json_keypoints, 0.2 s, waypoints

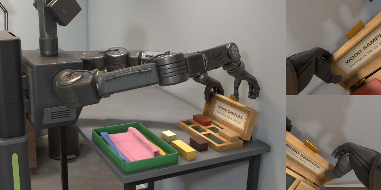R 699 -295 973, 4 0 -100, 100 -8 4, 48, tips 12 9 105, 18 70 105, 3 69 105, -10 70 102, -23 71 92. L 710 -110 906, 13 0 -99, -99 5 -13, 48, tips 13 -9 104, 18 -70 106, 3 -70 105, -11 -70 102, -23 -72 91. Base. Camera -332 -1399 1412, 46 84 -29, 88 -47 2
{"right": {"points": [695.0, -295.3, 1092.9, 665.7, -292.4, 971.8, 733.0, -297.8, 974.2], "thumb": [12.2, 9.2, 104.5], "index": [17.8, 69.5, 105.4], "middle": [3.5, 69.3, 105.3], "ring": [-10.3, 69.6, 102.3], "little": [-22.9, 71.0, 92.1]}, "left": {"points": [693.8, -109.3, 1024.9, 676.1, -108.2, 901.4, 743.5, -111.4, 910.5], "thumb": [12.5, -9.1, 104.3], "index": [17.9, -69.6, 105.6], "middle": [3.3, -70.0, 105.3], "ring": [-10.9, -69.9, 102.4], "little": [-23.4, -71.6, 91.4]}, "base": [0.0, 0.0, 0.000]}

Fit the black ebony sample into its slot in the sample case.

{"right": {"points": [694.9, -295.4, 1093.0, 665.5, -292.4, 971.9, 733.1, -297.9, 974.3], "thumb": [12.3, 9.3, 104.6], "index": [18.1, 69.1, 105.4], "middle": [3.7, 69.5, 105.3], "ring": [-10.3, 69.2, 102.2], "little": [-22.8, 71.1, 92.1]}, "left": {"points": [686.4, -108.2, 1026.6, 671.4, -107.3, 902.8, 738.8, -110.2, 913.4], "thumb": [12.6, -9.0, 104.3], "index": [17.9, -69.8, 105.6], "middle": [3.3, -70.1, 105.3], "ring": [-10.9, -69.2, 102.4], "little": [-23.3, -71.2, 91.4]}, "base": [-0.1, -0.1, 0.000]}
